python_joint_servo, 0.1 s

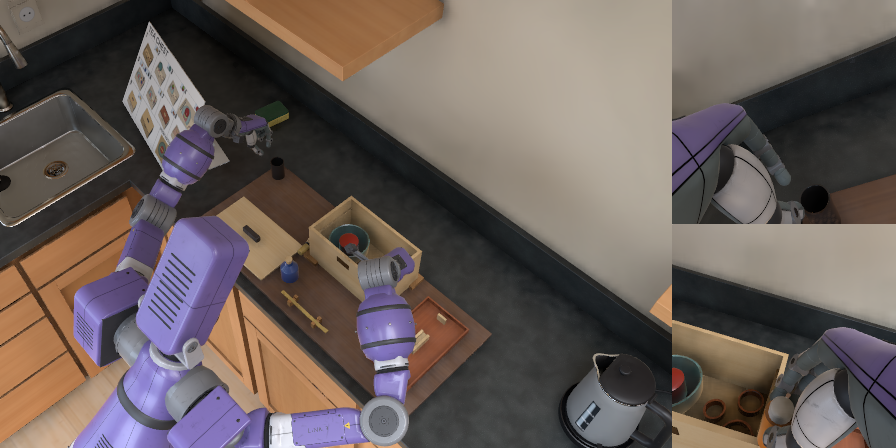R joints 129 46 -72 98 78 -78 64, 590 -128 214, 2 34 -94, 100 -8 0, 21, tips 15 28 124, 24 64 125, 6 64 126, -10 42 57. L joints 101 46 -26 59 55 -76 7, 685 432 147, 17 -18 -97, -97 -18 -14, 9, tips 15 -29 124, 15 -63 125, 6 -44 75, -10 -40 66. Torso joints 384. Base. Camera -142 -720 1596, 43 44 -79, 72 -69 1
right.servo_j([2.245, 0.810, -1.262, 1.715, 1.354, -1.363, 1.116])
right.gripper.move(0.021)
right.move_thumb(0.015, 0.028, 0.124)
right.move_index(0.024, 0.064, 0.125)
right.move_middle(0.006, 0.064, 0.126)
right.move_ring(-0.010, 0.042, 0.057)
left.servo_j([1.763, 0.803, -0.457, 1.028, 0.955, -1.325, 0.131])
left.gripper.move(0.009)
left.move_thumb(0.015, -0.029, 0.124)
left.move_index(0.015, -0.063, 0.125)
left.move_middle(0.006, -0.044, 0.075)
left.move_ring(-0.010, -0.040, 0.066)
torso.move(0.384)
base.move(0.000, 0.000, 0.000)

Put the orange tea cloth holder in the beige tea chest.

right.servo_j([2.247, 0.642, -1.290, 1.563, 1.298, -1.340, 1.133])
right.gripper.move(0.006)
right.move_thumb(0.016, 0.045, 0.120)
right.move_index(0.023, 0.056, 0.123)
right.move_middle(0.005, 0.054, 0.122)
right.move_ring(-0.010, 0.041, 0.057)
left.servo_j([1.757, 0.803, -0.457, 1.028, 0.957, -1.322, 0.130])
left.move_index(0.015, -0.064, 0.125)
left.move_ring(-0.009, -0.040, 0.066)
torso.move(0.386)
